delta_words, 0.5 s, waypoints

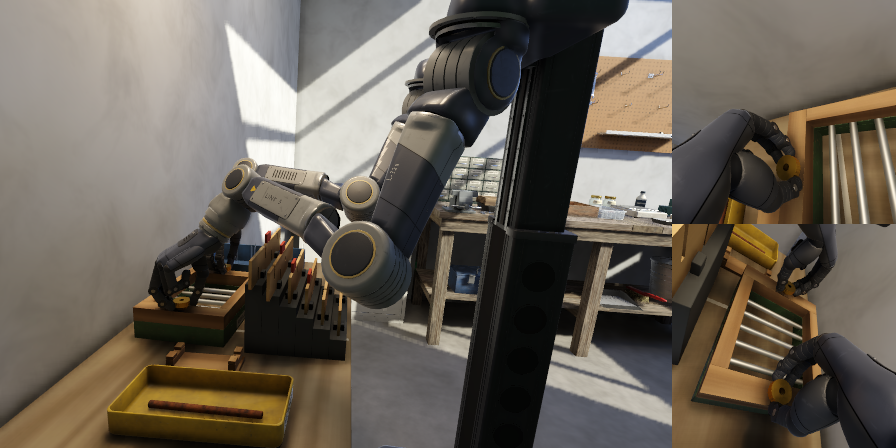R -244 291 818, 0 100 0, -37 0 -93, 21, tips 14 29 124, 24 64 125, 7 65 125, -9 40 59, -21 40 54. L -263 292 619, 1 100 0, 92 -1 39, 22, tips 16 -28 124, 24 -65 125, 6 -65 125, -10 -40 61, -21 -40 55. Base. Camera 369, 1 21 98, 100 -7 0

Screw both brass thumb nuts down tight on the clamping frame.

R right 1 near 2 cw 58 close 15t503514496i498494498m500493497r500501497l500501498 L near 1 cw 58 close 15t499488497i499505499m500507497r500499496l500499496 B500500500
